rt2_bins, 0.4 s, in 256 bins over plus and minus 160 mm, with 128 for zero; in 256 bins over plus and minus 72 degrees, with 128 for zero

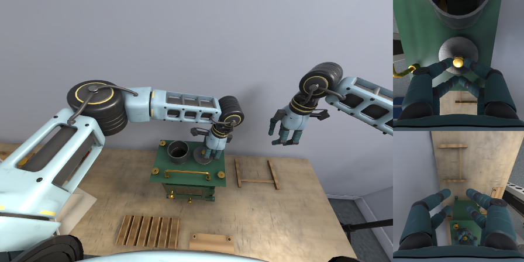R 453 -269 386, 0 0 -100, -100 0 0, 26, tips 19 -21 131, 19 21 131, -19 21 131, -19 -21 131. L 425 -28 304, -1 19 -98, 100 0 -1, 14, tips 19 14 130, 19 -16 130, -19 -5 127, -19 5 127. Base. Camera 132 2 785, 64 4 -77, 6 -100 0

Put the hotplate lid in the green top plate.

0 128 128 128 128 128 128 195 128 128 128 128 128 128 128 128 128 128 128 128 128 133 126 113 128 128 254 128 128 128 128 128 128 128 128 128 128 128 128 128 128 128
